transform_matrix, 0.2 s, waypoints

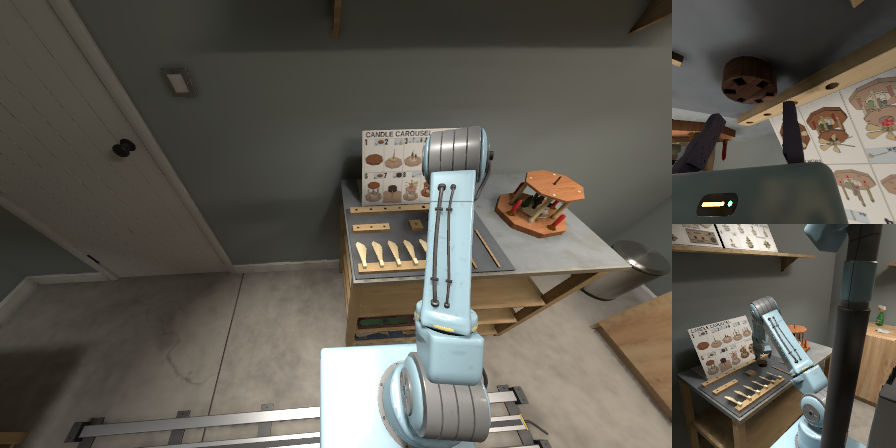R 638 -251 63, 37 -22 -90, 50 87 0, 72. Base. Camera 19 181 660, 68 -3 -73, -5 -100 0
matrix: -0.785 0.495 0.371 0.638 0.446 0.869 -0.215 -0.251 -0.429 -0.003 -0.903 0.063; gripper: 0.072
base: 0.000 0.000 0.000

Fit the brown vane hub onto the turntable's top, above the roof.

matrix: -0.793 0.488 0.365 0.635 0.443 0.873 -0.204 -0.251 -0.418 0.001 -0.908 0.046
